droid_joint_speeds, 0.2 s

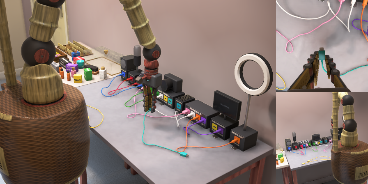R joints 13 17 43 96 -1 24 -20, 506 -111 909, -1 -1 -100, 15 -99 0, 17. Torso joints 328. Base. Camera -467 -1245 1697, 56 71 -43, 78 -62 0

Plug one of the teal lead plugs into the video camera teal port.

[-0.34, 0.33, -0.21, -0.45, -0.02, 0.34, 0.74, 1.00, 0.000, 0.000, 0.000, 0.00]
